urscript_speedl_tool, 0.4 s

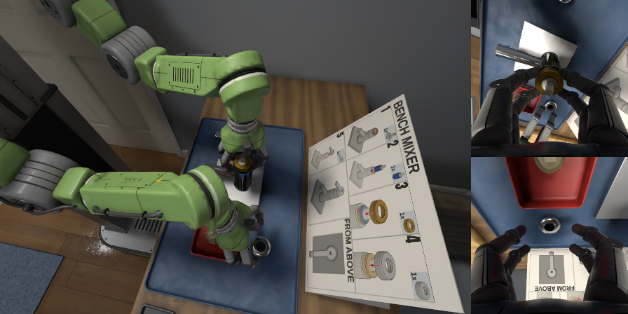R 15 555 111, 33 94 -6, 18 0 98, 69, tips 18 -43 147, 18 42 147, -18 42 146, -18 -42 146. L 1 494 288, 0 100 0, 98 0 18, 27, tips 18 21 146, 18 -22 146, -18 -21 146, -18 21 146. Base. Camera 1463, -3 85 52, 100 4 0

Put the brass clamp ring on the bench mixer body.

speedl(in_tool([0.000, 0.000, 0.000, 0.00, 0.00, 0.00]), a=5) # right
rq_move(114) # right
set_thumb([0.000, 0.000, 0.000]) # right
set_index([0.000, 0.000, 0.000]) # right
set_middle([0.000, 0.000, 0.000]) # right
set_ring([0.000, 0.000, 0.000]) # right
speedl(in_tool([0.000, 0.002, -0.001, -0.02, 0.00, 1.98]), a=5) # left
rq_move(230) # left
set_thumb([0.000, 0.000, 0.000]) # left
set_index([0.000, -0.002, 0.002]) # left
set_middle([0.000, 0.001, 0.002]) # left
set_ring([0.000, 0.000, 0.003]) # left
set_base([0.000, 0.000, 0.000])
